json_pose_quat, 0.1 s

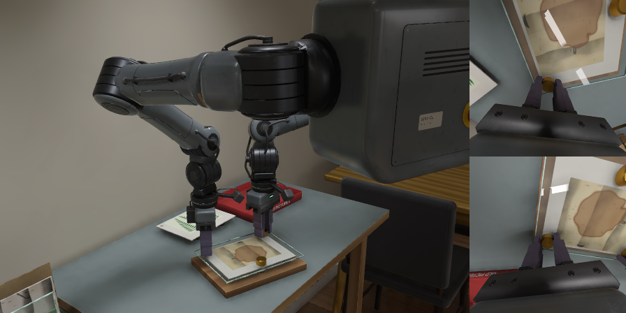R 453 2 57, 0 0 -100, -41 91 0, 24. L 445 179 56, 0 0 -100, -92 39 0, 25. Base. Camera -587 641 682, 84 -45 -32, -47 -88 -1
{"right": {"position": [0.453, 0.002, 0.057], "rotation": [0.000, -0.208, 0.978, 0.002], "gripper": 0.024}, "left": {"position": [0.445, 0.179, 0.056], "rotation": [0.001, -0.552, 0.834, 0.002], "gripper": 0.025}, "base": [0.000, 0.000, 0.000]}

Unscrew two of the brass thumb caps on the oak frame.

{"right": {"rotation": [0.000, -0.433, 0.902, 0.002], "gripper": 0.000}, "left": {"position": [0.446, 0.178, 0.056], "rotation": [0.000, -0.734, 0.679, 0.002], "gripper": 0.000}}
